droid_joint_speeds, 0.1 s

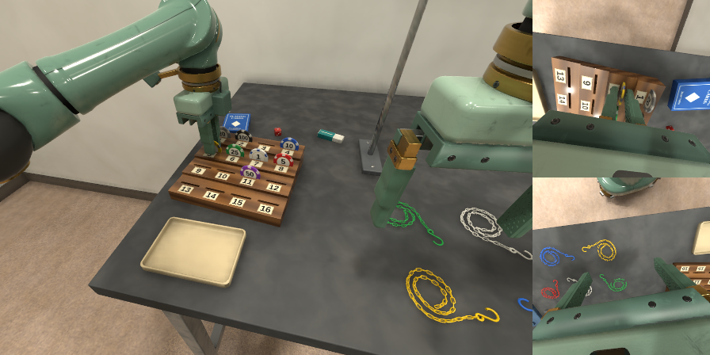R joints 145 41 -86 120 -100 122 -140, 452 -147 146, 0 0 -100, 0 100 0, 110. L joints 118 22 -77 66 134 -132 -10, 691 157 48, 0 0 -100, 98 -22 0, 14. Torso joints 73. Camera 290 8 325, 75 7 -66, 10 -100 0

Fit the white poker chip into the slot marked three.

[0.00, 0.00, 0.00, -0.01, 0.00, 0.00, 0.00, 0.00, 0.15, -0.03, -0.04, -0.08, 0.18, -0.11, 0.05, 0.87, 0.000]
